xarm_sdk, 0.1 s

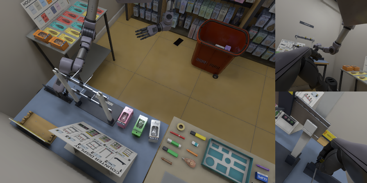R 606 -480 86, 9 -7 -99, 86 -50 12, 7, tips 15 35 124, 21 58 125, 5 58 125, -12 41 56, -28 40 51. L 81 39 142, -16 -87 -46, -76 41 -50, 96, tips 15 12 123, 26 -105 124, 5 -106 125, -16 -106 122, -40 -102 103. Base. Camera 1135 -5 1072, -48 1 -88, 3 100 -1
right.set_servo_cartesian([606.5, -479.9, 86.2, 173.4, 1.1, 59.9])
right.set_gripper_position(66)
right.move_thumb(15.1, 35.2, 123.7)
right.move_index(21.4, 57.8, 125.1)
right.move_middle(5.0, 57.6, 125.4)
right.move_ring(-11.6, 41.3, 56.4)
right.move_little(-27.6, 39.6, 51.1)
left.set_servo_cartesian([81.0, 38.5, 142.0, -132.5, -47.2, -156.7])
left.set_gripper_position(850)
left.move_thumb(15.0, 12.0, 123.1)
left.move_index(25.9, -105.4, 124.4)
left.move_middle(5.0, -106.2, 125.3)
left.move_ring(-16.1, -106.3, 121.7)
left.move_little(-39.7, -102.0, 103.2)
base.move(0.0, 0.0, 0.0)

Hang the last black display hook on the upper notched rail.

right.set_servo_cartesian([597.5, -472.3, 117.6, 173.2, 2.5, 58.3])
right.set_gripper_position(0)
right.move_thumb(17.1, 52.9, 117.2)
right.move_index(20.4, 47.3, 121.3)
right.move_middle(5.0, 48.7, 120.6)
right.move_ring(-11.6, 43.2, 55.6)
right.move_little(-27.4, 39.7, 51.1)
left.set_servo_cartesian([81.1, 38.6, 142.1, -132.5, -47.2, -156.7])
